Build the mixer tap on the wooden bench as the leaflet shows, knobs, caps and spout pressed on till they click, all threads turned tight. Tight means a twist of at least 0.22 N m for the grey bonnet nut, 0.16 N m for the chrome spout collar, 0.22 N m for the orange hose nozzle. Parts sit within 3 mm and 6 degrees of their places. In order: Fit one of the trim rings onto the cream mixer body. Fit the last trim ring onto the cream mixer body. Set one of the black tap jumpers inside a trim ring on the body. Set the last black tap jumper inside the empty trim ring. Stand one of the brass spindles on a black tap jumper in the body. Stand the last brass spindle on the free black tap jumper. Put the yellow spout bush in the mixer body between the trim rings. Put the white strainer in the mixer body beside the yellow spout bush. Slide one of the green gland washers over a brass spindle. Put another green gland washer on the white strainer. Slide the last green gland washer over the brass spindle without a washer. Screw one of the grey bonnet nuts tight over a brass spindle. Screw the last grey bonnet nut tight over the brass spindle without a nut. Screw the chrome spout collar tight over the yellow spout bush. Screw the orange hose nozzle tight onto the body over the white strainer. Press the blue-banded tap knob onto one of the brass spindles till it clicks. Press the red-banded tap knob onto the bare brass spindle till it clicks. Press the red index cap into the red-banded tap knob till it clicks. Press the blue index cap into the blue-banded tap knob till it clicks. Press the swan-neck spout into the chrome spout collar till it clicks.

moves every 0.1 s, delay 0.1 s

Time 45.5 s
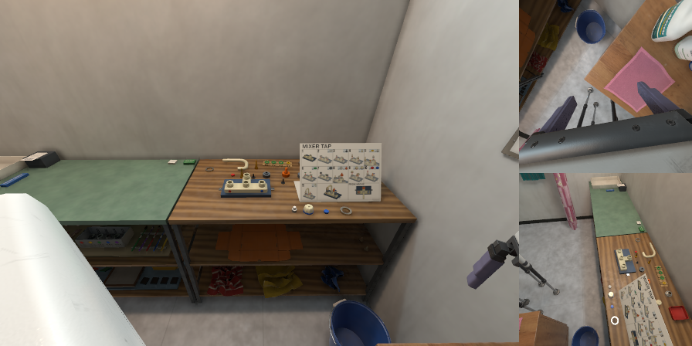C532 R602584287499600500581501441110e582546200 E536532

hold
R496497507502501502500
R490492519505502504500
R480485533510503508500
R469478545513504513500
R461471550514504517500e511502524
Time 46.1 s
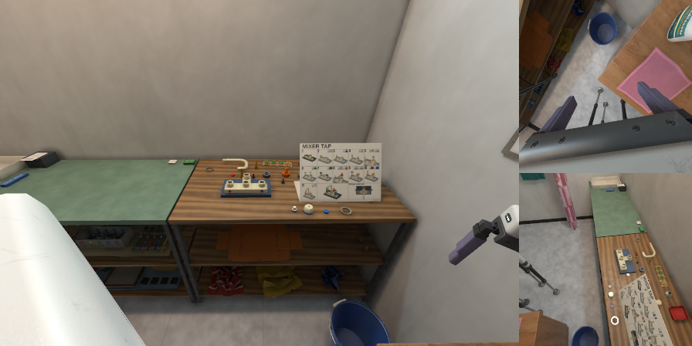C532 R594578299488598513577517439110e585547206 E536532

R457468548514504521500e510501524
R454464542512504525500
R451461537509503529500
R451460530505501531500
R453460522502498533500e511513527
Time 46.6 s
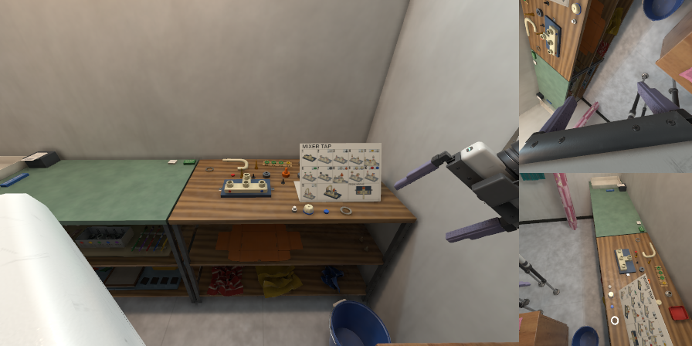C532 R569559321447579531555559441110e591550220 E536532

R457461514498496534500e510514526
R463464507494494534500e510516527
R469467501490491532500
R474470497488488530500
R478473494485485527500
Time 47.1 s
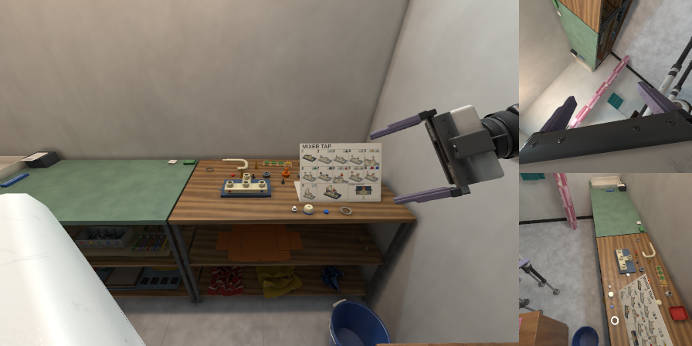C532 R551540324409539513522573436110e596558235 E536532

R482476492483483525500e504516531
R486480490482481522500e502513530
R490483488482478519500e501514531
R493485487482476515500e499511532
R495488486482474512500e498511532
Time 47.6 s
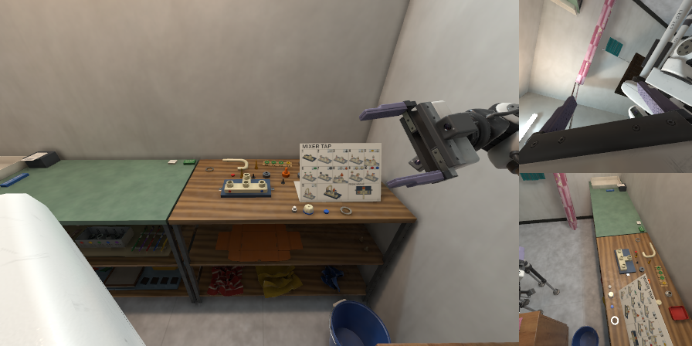C532 R544530318404500471524557421110e597566252 E536532

R497490485483472508500e496509532
R499492485485470505500e494515537
R501494484487469502500e492527542
R502495484490468499500e489534544
R503496482493467495500
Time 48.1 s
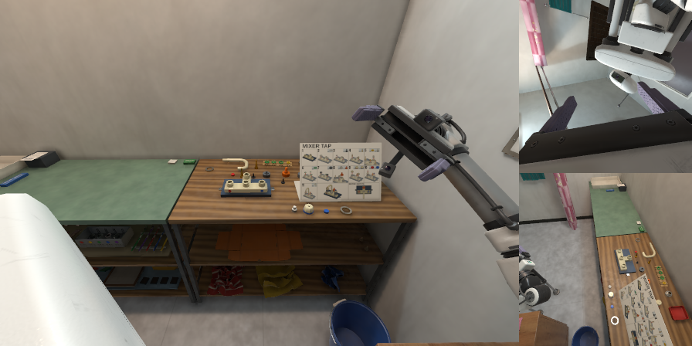C532 R543525310433480428562539432110e593576271 E536532

R504498481496467492500
R505501481500468490500e459563566
R508504483504469490500e447559568
R509506484507470488500e440543561
R510507483510470487500e437530553
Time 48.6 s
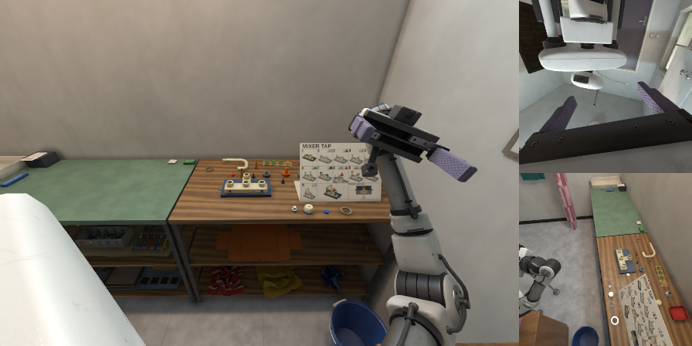C532 R546526301482491402595524480110e572600302 E536532

R511510486514472487500e433520548
R511513489517474487500e433511541
R511517492520476488500e431505535
R511519495523477489500e432499529
R510522500526479490500e430494524
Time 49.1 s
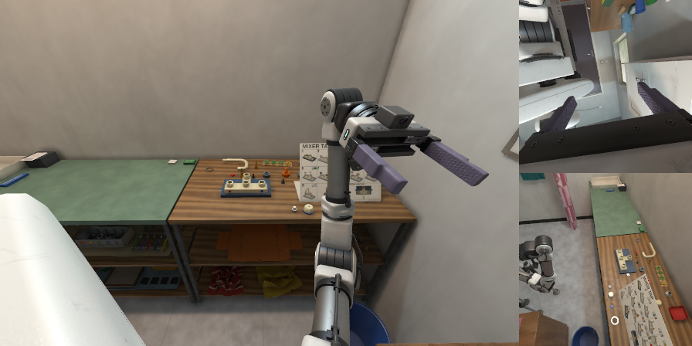C532 R552534295530522407595500530110e537607322 E536532

R509524504528482492500e430490519
R506527508529484494500e431487513
R503529511531486496500e433487507
R499531515532488499500e432484502
R496533519533490501500e433481497
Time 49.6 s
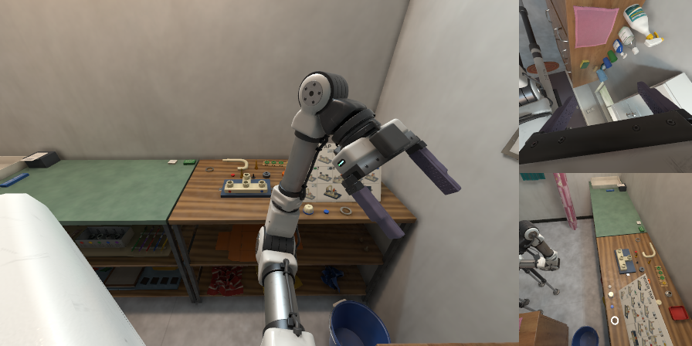C532 R555547299554557438583471547110e508602328 E536532

R490534523533493504500e435479492
R485534525533495508500e439478488
R478535526532497511500e439477482
R472535527531499514500e441477477
R466534527529501517500e443475472
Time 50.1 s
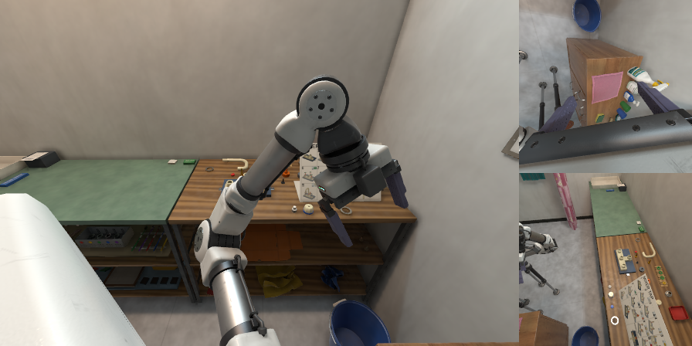C532 R547565312548587488584458533110e474591323 E536532

R460533526527503520500
R454531523524505523500e450474464
R449529520521506526500e450470458
R452524515516506524500e457470457
R461518509511505519500e467472460
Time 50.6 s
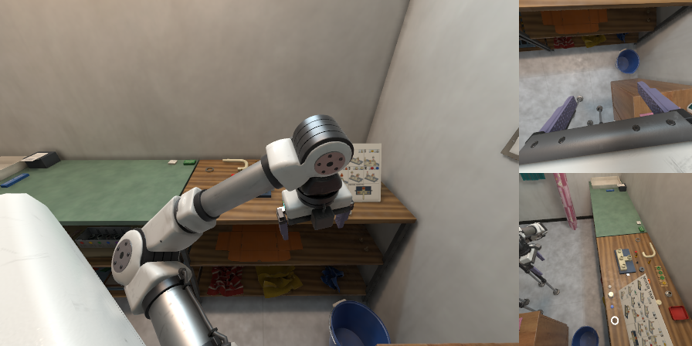C532 R522584324507595529599489511110e442576301 E536532

R476510505506504512500e480478472
R489504502e492490487
R498501500500500501500
hold
hold
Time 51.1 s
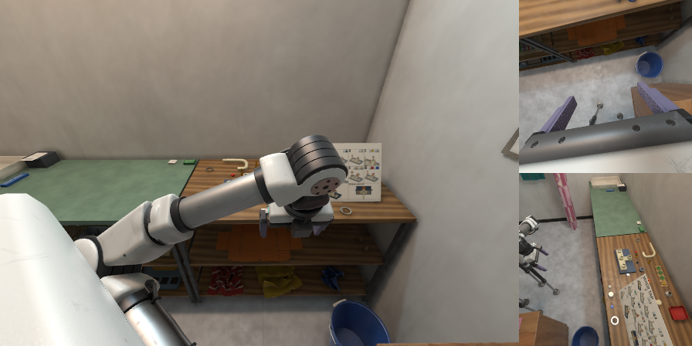C532 R515586325498594534600500507110e437570293 E536532

Re496491493
Re493478484
Re492470478
Re493466474
Re495465473
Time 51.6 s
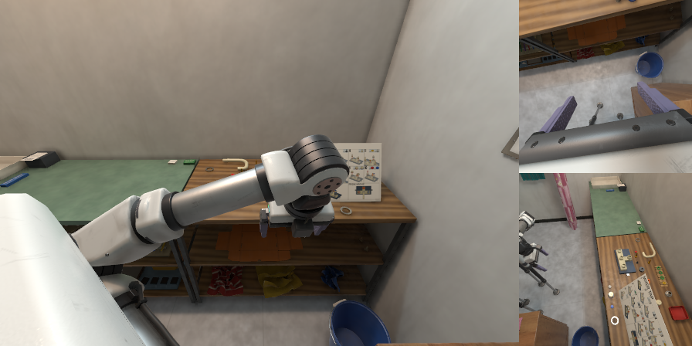C532 R515586325497594534600500507110e434558285 E536532

Re497467474
R500500500
Re499493493
hold
hold
